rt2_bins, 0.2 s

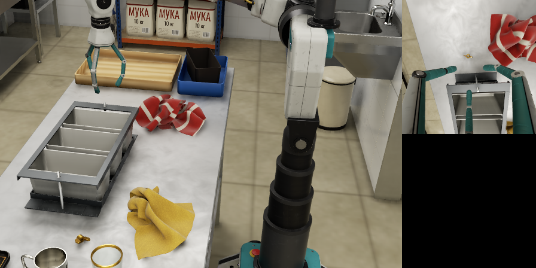R 654 -130 155, 3 0 -100, -81 58 -3, 78, tips 0 -43 200, 41 24 199, -40 23 199. Base. Camera 173 1415 926, 8 -85 -51, -99 -11 3

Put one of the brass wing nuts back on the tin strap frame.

0 130 117 92 129 131 108 170 128 131 128 123 125 128 133 125 128 128 128 128
